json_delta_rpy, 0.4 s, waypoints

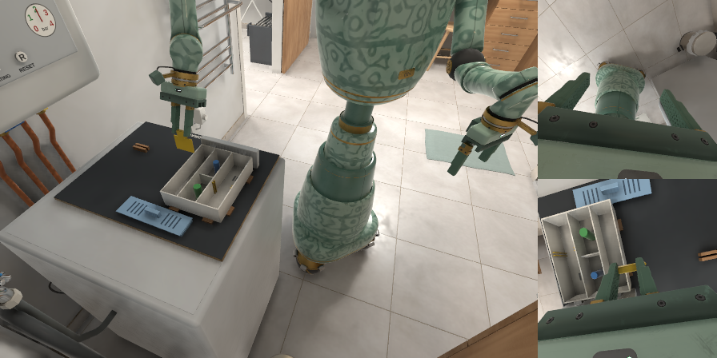R -3 -633 153, 28 -33 -90, -74 -67 1, 27. L 411 17 110, 0 0 -100, 0 -100 0, 110. Base. Camera 671 -696 608, -63 31 -71, 44 90 0

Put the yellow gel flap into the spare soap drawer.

{"right": {"position": {"x": 147.5, "y": 49.3, "z": 5.2}, "rotation": {"roll": 1.4, "pitch": 0.9, "yaw": 0.4}, "grip": 0.00}, "left": {"position": {"x": -0.2, "y": 0.1, "z": 0.1}, "rotation": {"roll": -0.1, "pitch": 0.0, "yaw": 0.0}}, "base": {"forward": -0.1, "left": 0.0, "turn_left": 0.0}}
